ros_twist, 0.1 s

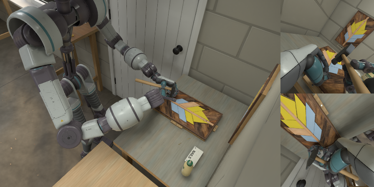R 533 153 993, -18 98 -7, -10 -8 -99, 6, tips 21 44 153, 35 68 154, 8 71 154. L 586 187 907, 51 -77 -38, -83 -55 -1, 0, tips 24 -48 133, 28 -65 135, 9 -54 85. Base. Camera 804 -719 1897, -30 62 -73, 89 46 3

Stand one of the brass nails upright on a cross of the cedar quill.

right_twist: {linear: {x: -0.032, y: -0.067, z: 0.002}, angular: {x: 0.00, y: 0.00, z: 0.00}}
right_gripper: {position: 0.000}
right_thumb: {thumb_x: 0.000, thumb_y: 0.000, thumb_z: 0.000}
right_index: {index_x: 0.000, index_y: 0.000, index_z: 0.000}
right_middle: {middle_x: 0.000, middle_y: 0.000, middle_z: 0.000}
left_twist: {linear: {x: -0.008, y: -0.011, z: 0.002}, angular: {x: 0.16, y: 0.12, z: 0.00}}
left_gripper: {position: 0.000}
left_thumb: {thumb_x: 0.000, thumb_y: 0.000, thumb_z: 0.000}
left_index: {index_x: 0.000, index_y: 0.000, index_z: 0.000}
left_middle: {middle_x: 0.000, middle_y: 0.000, middle_z: 0.000}
cmd_vel: {linear: {x: 0.000, y: 0.000}, angular: {z: 0.00}}
